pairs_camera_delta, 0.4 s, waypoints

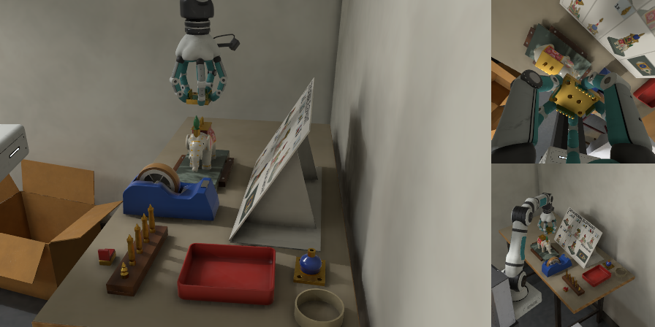R -115 -170 1113, -2 91 40, -43 36 -83, 64, tips 0 -40 147, 33 -11 146, 26 34 146, -22 30 146, -35 -11 146. Camera 547, 1 -91 -41

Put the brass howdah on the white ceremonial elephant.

position x=-6 y=+11 z=+77 rotation rx=+0.5 ry=-0.6 rz=-0.5 grip=-15 thumb thumb_x=+0 thumb_y=+13 thumb_z=-4 index index_x=-13 index_y=+5 index_z=-5 middle middle_x=-11 middle_y=-14 middle_z=-5 ring ring_x=+10 ring_y=-7 ring_z=-4 little little_x=+11 little_y=-2 little_z=-3
